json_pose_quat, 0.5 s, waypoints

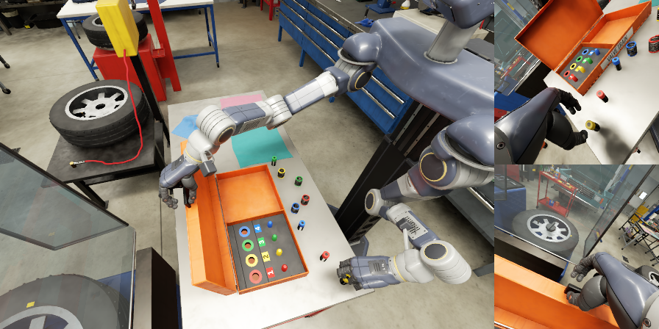R 702 55 293, 4 19 -98, 100 -7 3, 27, tips 15 25 125, 24 67 125, 6 67 125, -10 40 66, -21 39 60. L 269 312 101, 1 0 -100, -94 35 -1, 40, tips 15 -19 124, 24 -74 125, 6 -74 125, -10 -40 66, -21 -39 59. Base. Camera 609 397 817, -16 -61 -77, -97 26 -1
{"right": {"position": [0.702, 0.055, 0.293], "rotation": [0.057, -0.728, -0.679, -0.082], "gripper": 0.027, "thumb": [0.015, 0.025, 0.125], "index": [0.024, 0.067, 0.125], "middle": [0.006, 0.067, 0.125], "ring": [-0.010, 0.040, 0.066], "little": [-0.021, 0.039, 0.060]}, "left": {"position": [0.269, 0.312, 0.101], "rotation": [0.002, -0.570, 0.822, -0.004], "gripper": 0.040, "thumb": [0.015, -0.019, 0.124], "index": [0.024, -0.074, 0.125], "middle": [0.006, -0.074, 0.125], "ring": [-0.010, -0.040, 0.066], "little": [-0.021, -0.039, 0.059]}, "base": [0.000, 0.000, 0.000]}

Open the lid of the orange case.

{"right": {"position": [0.691, 0.050, 0.330], "rotation": [0.040, -0.725, -0.683, -0.079], "gripper": 0.033, "thumb": [0.015, 0.023, 0.124], "index": [0.024, 0.072, 0.125], "middle": [0.006, 0.072, 0.125], "little": [-0.021, 0.039, 0.059]}, "left": {"position": [0.270, 0.314, 0.075], "rotation": [0.001, -0.570, 0.822, 0.000], "gripper": 0.038, "thumb": [0.015, -0.020, 0.124], "index": [0.023, -0.074, 0.125], "middle": [0.006, -0.073, 0.125]}}
